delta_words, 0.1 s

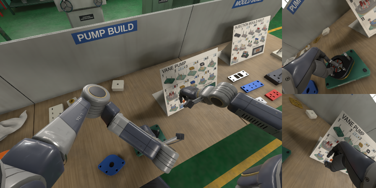R 220 554 354, 0 100 0, -39 0 92, 5, tips 15 32 124, 16 62 126, 6 43 74, -10 41 66, -21 39 60. L 20 632 205, -6 99 10, 49 12 -86, 5, tips 15 -32 124, 16 -62 125, 7 -43 74, -10 -40 66, -21 -39 59. Base. Head 0 53. Camera 705, 0 80 60, 100 0 0

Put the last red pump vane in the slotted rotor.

R right 0 close 1t500500500i500500500m500500499r500500500l501499499 L up 29 close 1t500500500i500500500m500500500r500500500l500500500 B500500500
